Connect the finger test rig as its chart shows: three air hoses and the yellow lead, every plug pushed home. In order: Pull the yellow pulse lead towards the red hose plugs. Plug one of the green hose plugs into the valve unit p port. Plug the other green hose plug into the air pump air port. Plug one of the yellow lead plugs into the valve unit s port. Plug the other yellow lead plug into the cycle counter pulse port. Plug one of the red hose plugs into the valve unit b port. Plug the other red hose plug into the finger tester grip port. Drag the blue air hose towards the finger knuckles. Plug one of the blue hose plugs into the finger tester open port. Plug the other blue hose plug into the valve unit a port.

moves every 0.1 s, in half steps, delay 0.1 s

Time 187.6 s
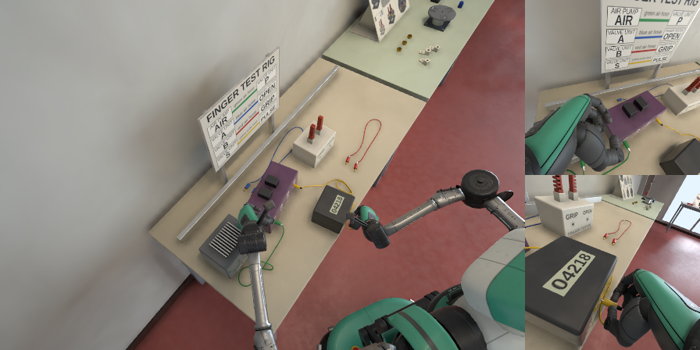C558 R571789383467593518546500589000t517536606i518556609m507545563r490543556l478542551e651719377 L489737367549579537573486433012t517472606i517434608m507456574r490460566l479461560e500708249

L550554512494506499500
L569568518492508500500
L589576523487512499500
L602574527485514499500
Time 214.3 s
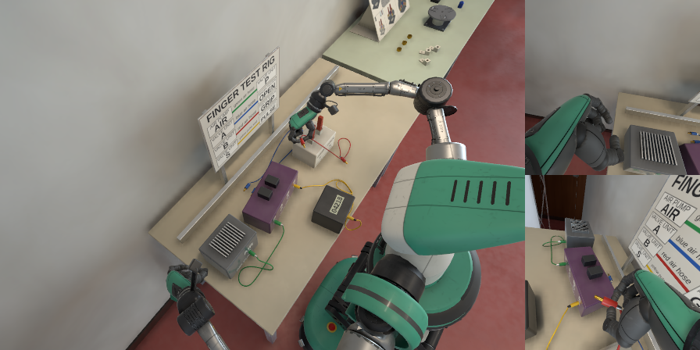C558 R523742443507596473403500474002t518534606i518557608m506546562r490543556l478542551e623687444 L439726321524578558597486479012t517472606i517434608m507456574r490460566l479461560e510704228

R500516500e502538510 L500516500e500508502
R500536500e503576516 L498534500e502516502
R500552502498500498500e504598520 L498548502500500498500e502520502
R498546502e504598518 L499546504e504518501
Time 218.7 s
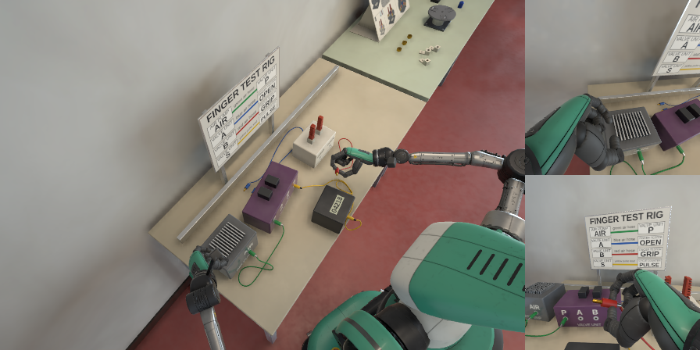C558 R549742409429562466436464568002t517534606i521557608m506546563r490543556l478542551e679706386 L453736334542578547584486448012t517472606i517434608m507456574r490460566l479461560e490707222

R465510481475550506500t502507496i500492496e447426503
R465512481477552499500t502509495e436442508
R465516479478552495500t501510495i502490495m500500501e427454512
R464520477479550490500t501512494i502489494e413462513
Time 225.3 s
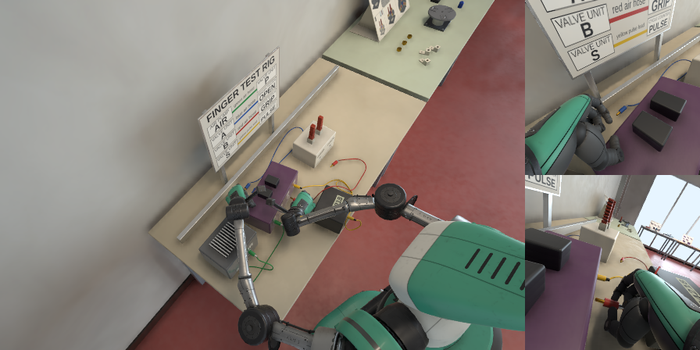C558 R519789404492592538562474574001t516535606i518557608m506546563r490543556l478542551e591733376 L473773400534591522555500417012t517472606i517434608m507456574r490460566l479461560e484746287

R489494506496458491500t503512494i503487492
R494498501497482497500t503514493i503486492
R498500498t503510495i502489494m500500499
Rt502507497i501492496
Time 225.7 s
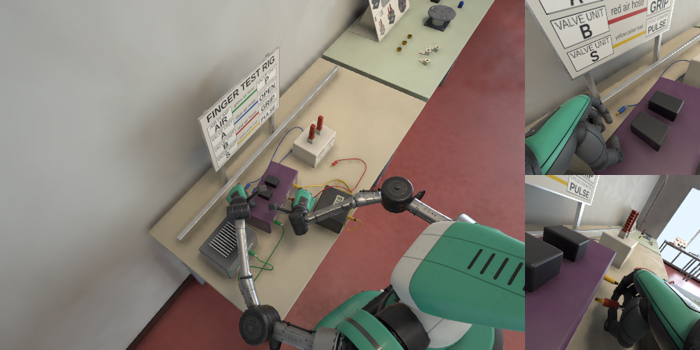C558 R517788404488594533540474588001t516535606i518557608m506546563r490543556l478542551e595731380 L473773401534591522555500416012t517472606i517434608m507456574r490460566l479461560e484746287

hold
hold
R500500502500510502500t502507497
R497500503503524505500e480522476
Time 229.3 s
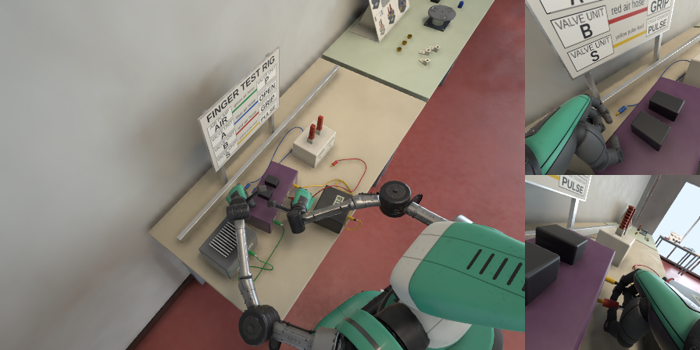C558 R517789406489593534547475585002t516534606i519557609m506545563r490543556l478542551e594736378 L473773400534591522555500416012t517472606i517434608m507456574r490460566l479461560e484746287

hold
R507500496
R515500493
R513500493
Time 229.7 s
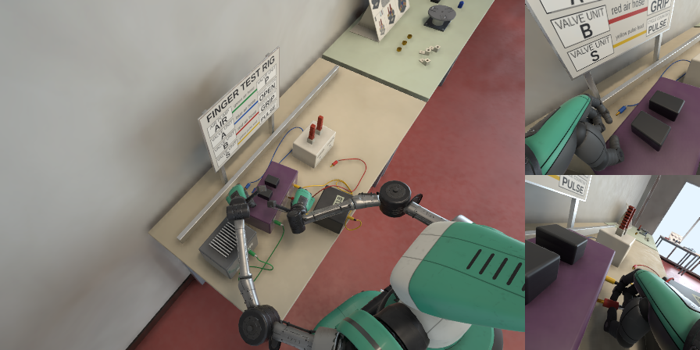C558 R518789405489593534547475585002t516534607i519557609m506545563r490543556l478542551e595736379 L473773400534591522555500416012t517472606i517434608m507456574r490460566l479461560e484746287

R505498497500506502500
R495492495504536509500
R487488488507566515500
R489490486507558513500t502509496i501491495
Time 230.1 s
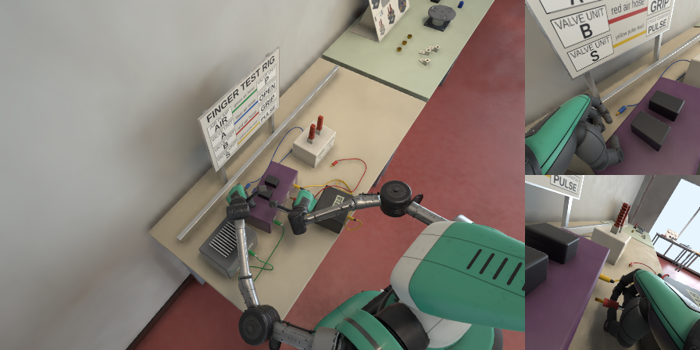C558 R519788405490592537561476576002t516534607i519557609m506546563r490543556l478542551e589738373 L473773401534591522555500416012t517472606i517434608m507456574r490460566l479461560e484746287

R496496491503528505500t502510495i501489494
Rt502511495
Rt503508497i501492495m500500499
R500500500t503507497
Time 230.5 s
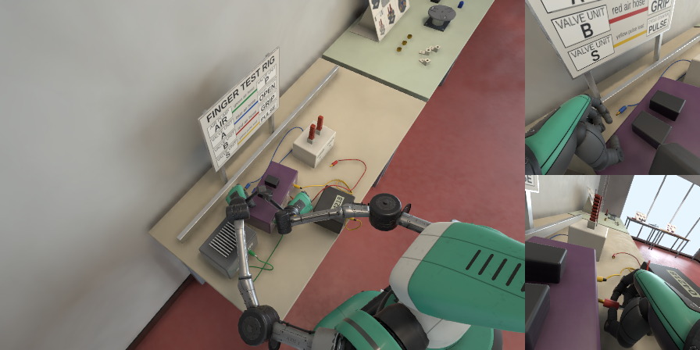C558 R518788403495591540575477562002t516534606i518557609m506546563r490543556l478542551e585738368 L473773400534591522555500416012t517472606i517434608m507456574r490460566l479461560e484746287

hold
hold
R497498503499468494500
R495498507497442486500
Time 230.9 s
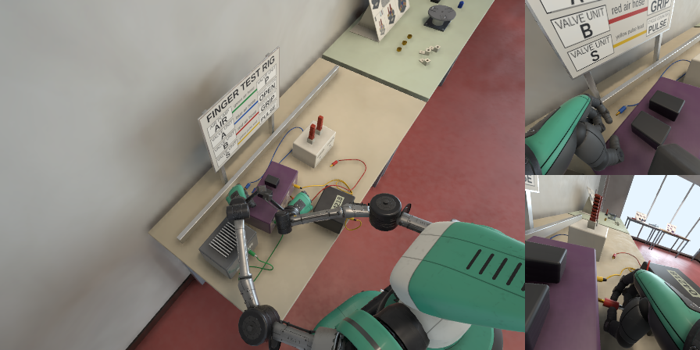C558 R517788403494591540574477563002t516534606i519557609m506545562r490543556l478542551e586738370 L473773400534591522555500416012t517472606i517434608m507456574r490460566l479461560e484746287

R496498509495452489500t502508496i501491495
R493498506t502510496i501489494m500500501
Rt502509496i501491495
Rt502508497
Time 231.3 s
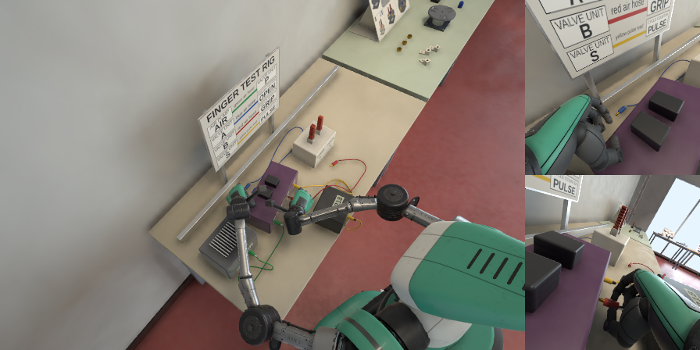C558 R516788405489593536553475581002t516534606i519557609m506545562r490543556l478542551e591737376 L473773401534591522555500416012t517472606i517434608m507456574r490460566l479461560e484746287

Rt502509496i502491495
Rt502510495i502489494
Rt502511495
Rt502513494i502487492
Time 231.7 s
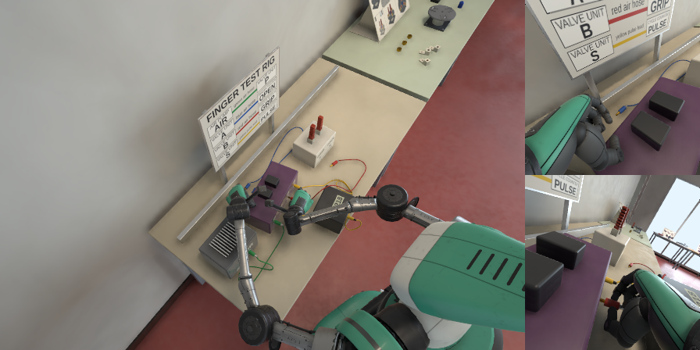C558 R516787405489593536553475581001t516535606i519556608m506545563r490543556l478542551e591737376 L473773400534591522555500416012t517472606i517434608m507456574r490460566l479461560e484746287

Rt503514493i503486491
Rt502510496i501489494m500500499
Rt502508497i501491495
Rt502507497i502492496
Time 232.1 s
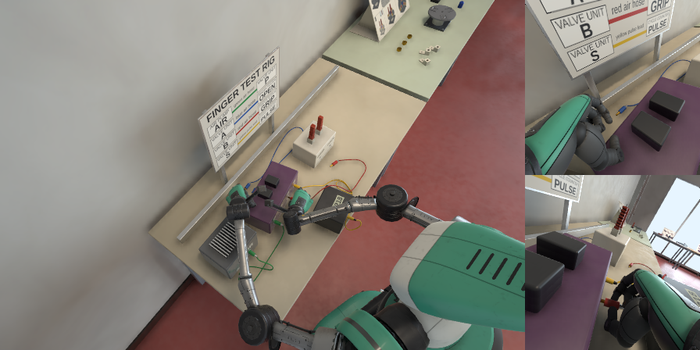C558 R516787405489593536553475581001t516535606i518557609m506545563r490543556l478542551e591737376 L473773400534591522555500416012t517472606i517434608m507456574r490460566l479461560e484746287

hold
hold
hold
hold
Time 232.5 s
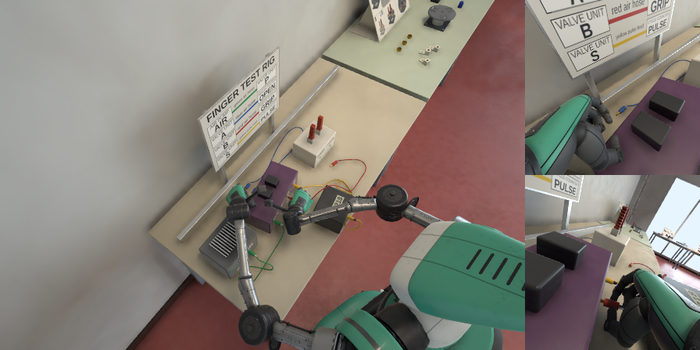C558 R516787405489593536553475581002t516534606i519557609m506545562r490543556l478542551e591737376 L473773400534591522555500416012t517472606i517434608m507456574r490460566l479461560e484746287

hold
hold
hold
hold
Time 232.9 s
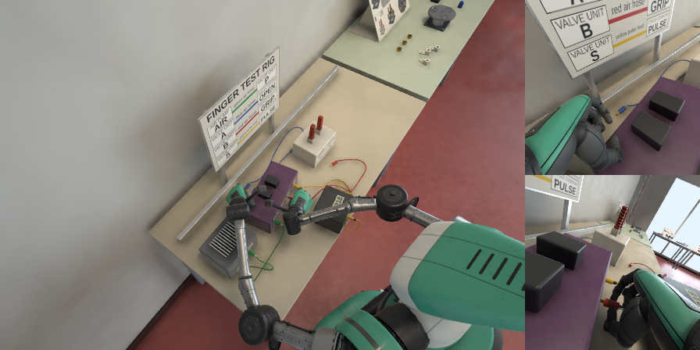C558 R516787405489593536553475581002t516534606i519557609m506545562r490543556l478542551e591737376 L473773400534591522555500416012t517472606i517434608m507456574r490460566l479461560e484746287

hold
hold
hold
hold
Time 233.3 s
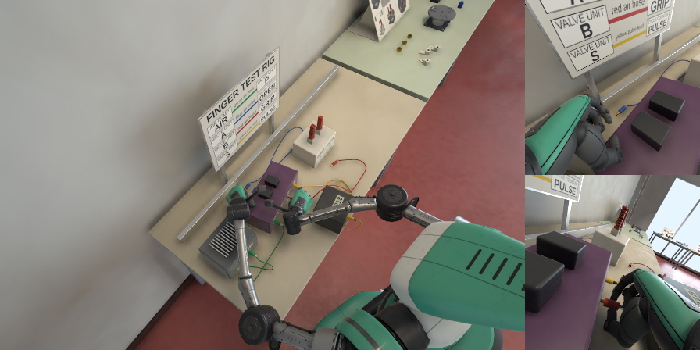C558 R516787405489593536553475581002t516534606i519557609m506545562r490543556l478542551e591737376 L473773400534591522555500416012t517472606i517434608m507456574r490460566l479461560e484746287

hold
hold
hold
hold
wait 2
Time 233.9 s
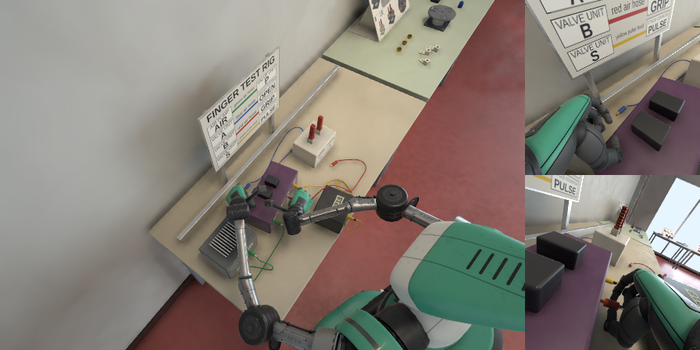C558 R516787405489593536553475581002t516534606i519557610m506545562r490543556l478542551e591737376 L473773400534591522555500416012t517472606i517434608m507456574r490460566l479461560e484746287

hold
hold
hold
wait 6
R505500495
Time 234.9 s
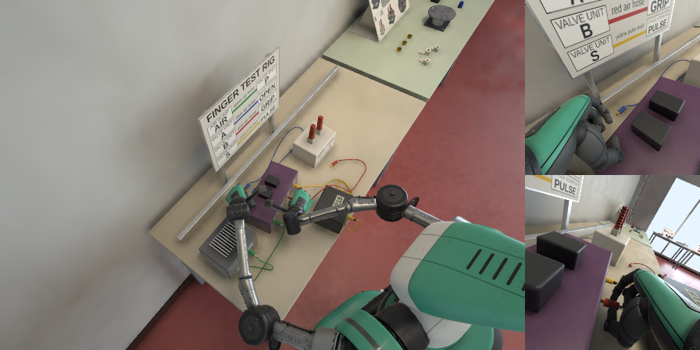C558 R516787405489593536553475581002t516534606i519557610m506545562r490543556l478542551e591737376 L473773400534591522555500416012t517472606i517434608m507456574r490460566l479461560e484746287

R512500491
R517502492
R518504496
R512504499
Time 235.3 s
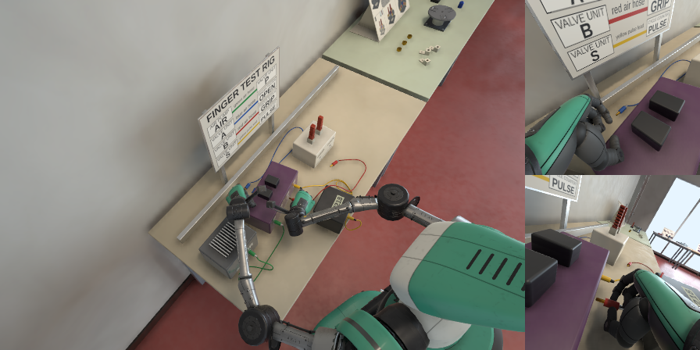C558 R518788403489593536553475581002t516534606i519557610m506545562r490543556l478542551e593738377 L473773400534591522555500416012t517472606i517434608m507456574r490460566l479461560e484746287

R506500501
Ri501491494
Rt502510496i501489493m500500501
Rt502511495i501488493
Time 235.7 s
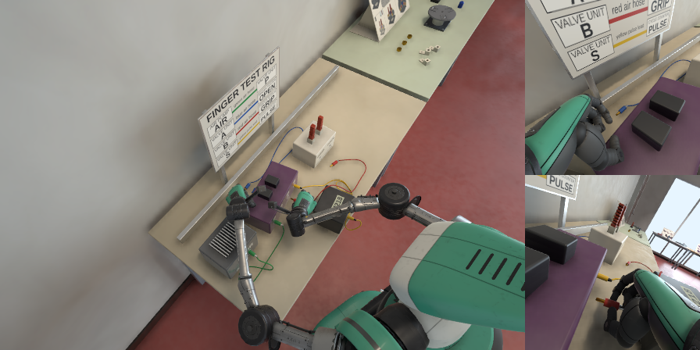C558 R519788403490593536553475581002t516534606i519557609m506545562r490543556l478542551e594738378 L473773400534591522555500416012t517472606i517434608m507456574r490460566l479461560e484746287

Rt502513494i502487492
Rt503514493i503486491
R500500500t503515492i503485490
R493500506i501485490e493492497
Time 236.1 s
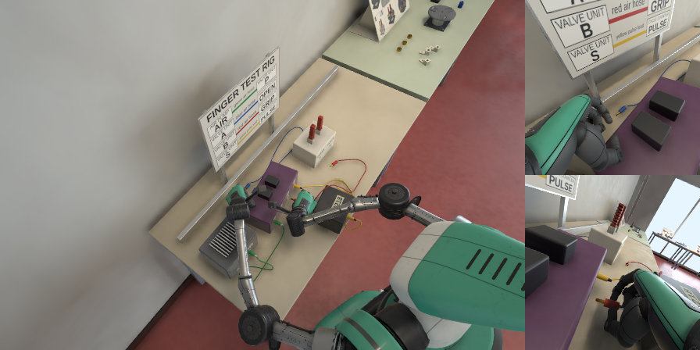C558 R519788403490593536553474581001t515535606i520557609m506545563r490543556l478542551e594738378 L473773400534591522555500416012t517472606i517434608m507456574r490460566l479461560e484746287

R486498509
Rt503512494i502486492
R495498503t503508497i502490495m500500499
R497500503t503507498i502492496
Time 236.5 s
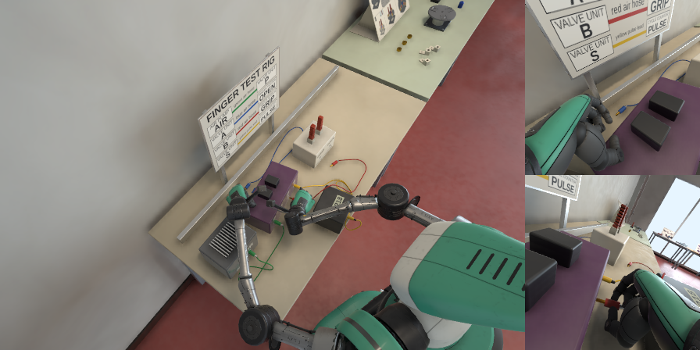C558 R517788405490593536553475581001t515535605i518557609m506545563r490543556l478542551e592737377 L473773400534591522555500416012t517472606i517434608m507456574r490460566l479461560e484746287

R495500503
R492500502i501491494
R492498502t502507497
hold
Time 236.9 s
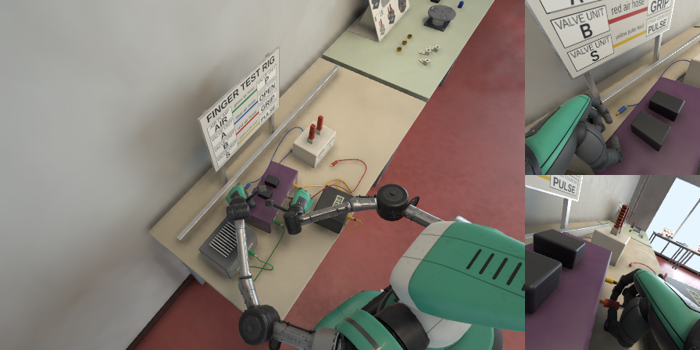C558 R516788405490593536553475581002t516534606i520557609m506545562r490543556l478542551e591737376 L473773400534591522555500416012t517472606i517434608m507456574r490460566l479461560e484746287

Rt502509496i500490494
R498500500t503510495i501489494m500500501
Rt503512495i502488494
Rt503510496i502489494
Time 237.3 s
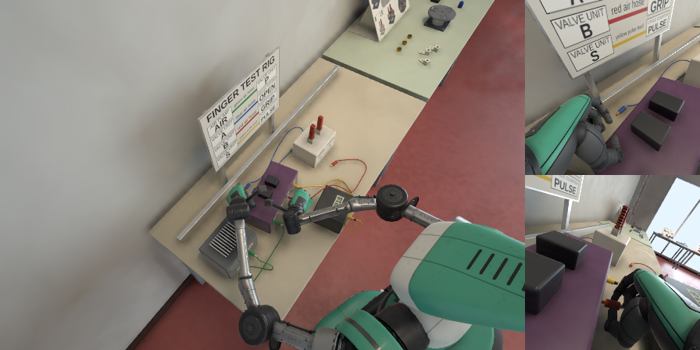C558 R516788405489593536553475581001t516535606i519557609m506545562r490543556l478542551e591737376 L473773400534591522555500416012t517472606i517434608m507456574r490460566l479461560e484746287

Rt503511495i500488493
Rt503512494i500486491
Rt502508496i502490494m500500499
Rt502507497i502491495
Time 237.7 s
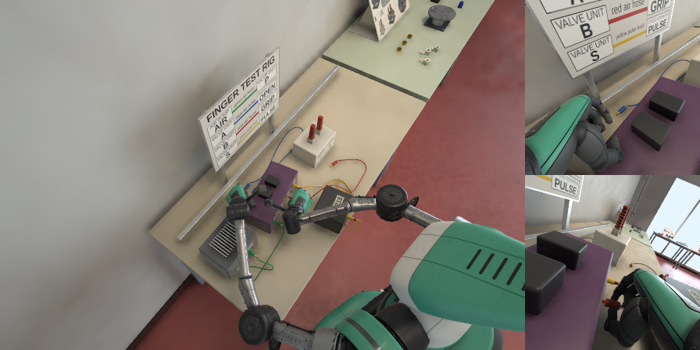C558 R516788405489593536553475581001t516535606i518557609m506545563r490543556l478542551e591737375 L473773400534591522555500416012t517472606i517434608m507456574r490460566l479461560e484746287

hold
hold
R500500500
hold
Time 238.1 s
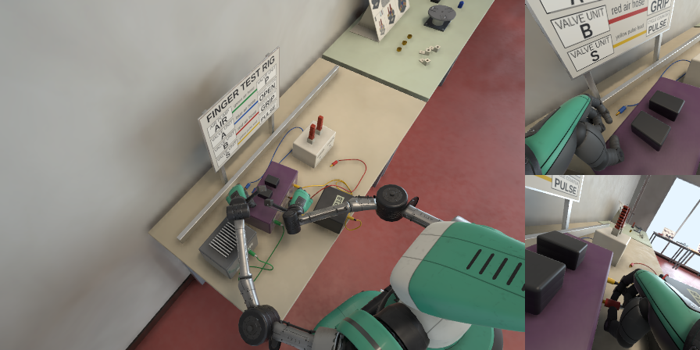C558 R516788405489593536553475581002t516535606i519557609m506545562r490543556l478542551e591737375 L473773400534591522555500416012t517472606i517434608m507456574r490460566l479461560e484746287

hold
hold
hold
hold
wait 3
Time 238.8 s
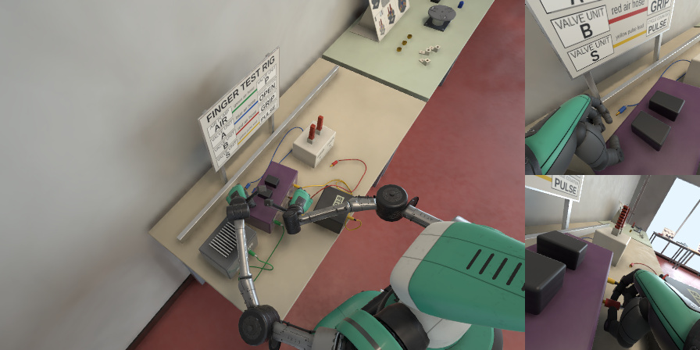C558 R516788405489593536553475581002t516535606i519557609m506545562r490543556l478542551e591737375 L473773400534591522555500416012t517472606i517434608m507456574r490460566l479461560e484746287

hold
hold
hold
hold
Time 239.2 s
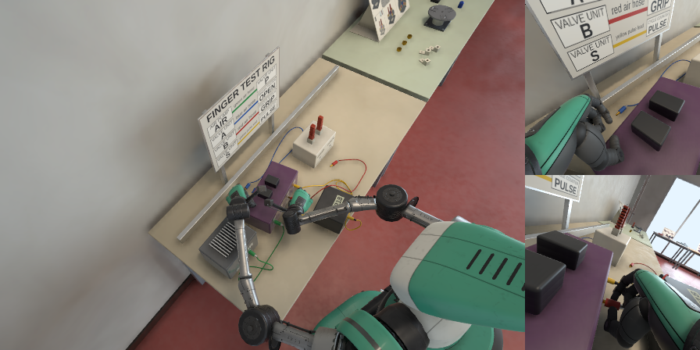C558 R516788405489593536553475581002t516535606i519557609m506545562r490543556l478542551e591737375 L473773400534591522555500416012t517472606i517434608m507456574r490460566l479461560e484746287

hold
hold
hold
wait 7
R507500496
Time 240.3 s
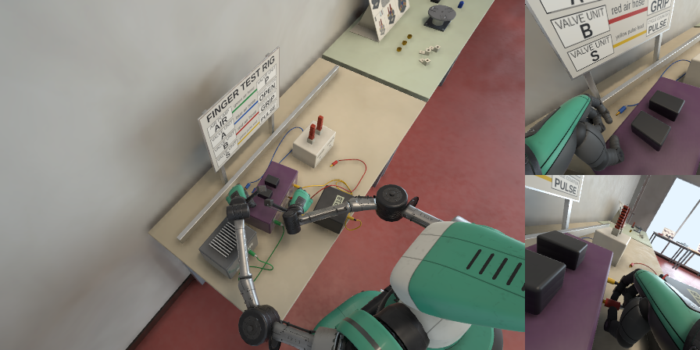C558 R516788405489593536553475581002t516535606i519557609m506545562r490543556l478542551e591737375 L473773400534591522555500416012t517472606i517434608m507456574r490460566l479461560e484746287

R513500493
R511500495
R506498499502500500500
R500498500503496503500
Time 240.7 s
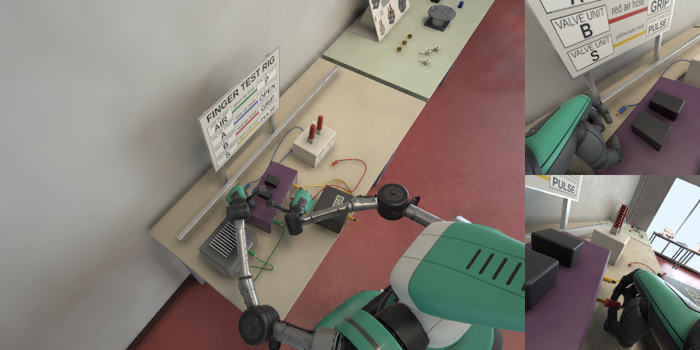C558 R518788405489593536553475581002t516535606i519557609m506545562r490543556l478542551e592737377 L473773400534591522555500416012t517472606i517434608m507456574r490460566l479461560e484746287

R498498498503492505500
R496498501501494506500
R495498503
R493498504
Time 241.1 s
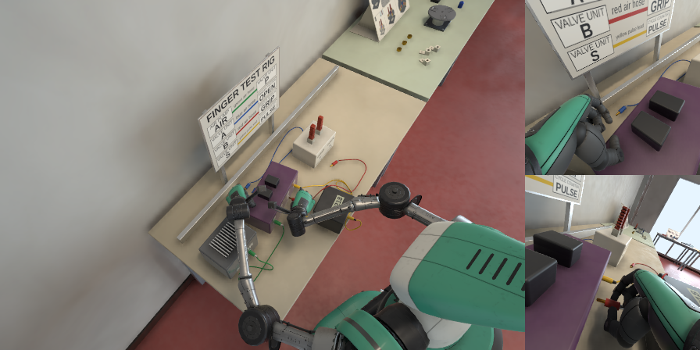C558 R517788405485592537551475582002t516534606i519557609m506545562r490543556l478542551e594737378 L473773400534591522555500416012t517472606i517434608m507456574r490460566l479461560e484746287

R493500504
hold
hold
hold
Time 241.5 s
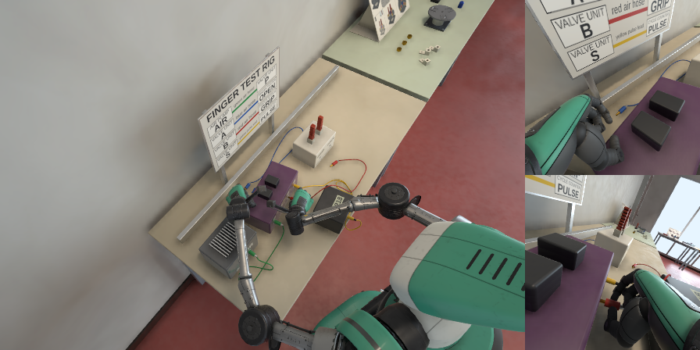C558 R516788405485592537551475582002t516535606i519557609m506545562r490543556l478542551e593737377 L473773400534591522555500416012t517472606i517434608m507456574r490460566l479461560e484746287

hold
hold
R498498500
R496498501
hold
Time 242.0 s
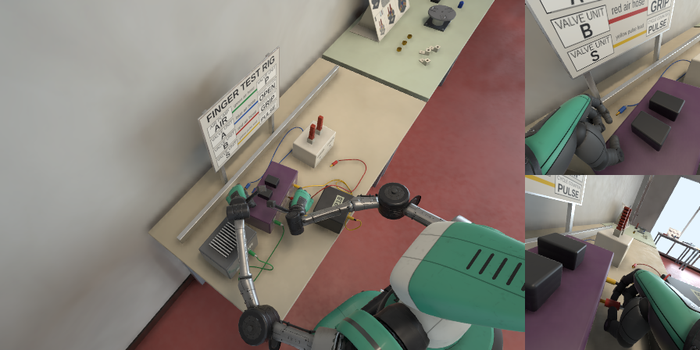C558 R515788406485592537551475582002t516535606i519557609m506545562r490543556l478542551e593737377 L473773400534591522555500416012t517472606i517434608m507456574r490460566l479461560e484746287

hold
R500502500t503509496i502489493m500500501 L500504500
R500504502t502507498i501491495 L500510500
R498504502t502508497i501490494 L500514500
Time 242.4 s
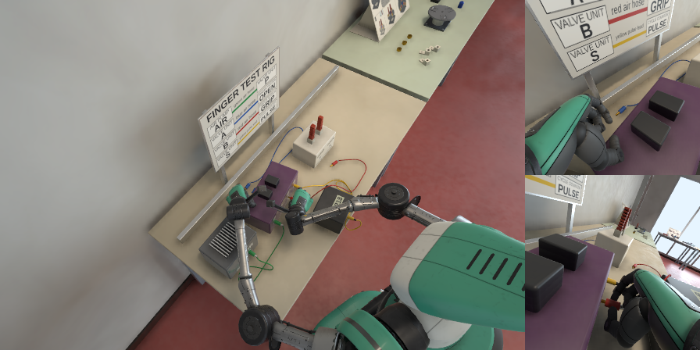C558 R515788406485592537551475582002t516535605i520557609m506545562r490543556l478542551e593737377 L473773400534591522555500416012t517472606i517434608m507456574r490460566l479461560e484746287

R495502503t502510496i501488493 L500514500
R493500504t503509497i502490494 L500510500
R491500504t503510496i502489493
Rt504511495i503487492 Lt500500501
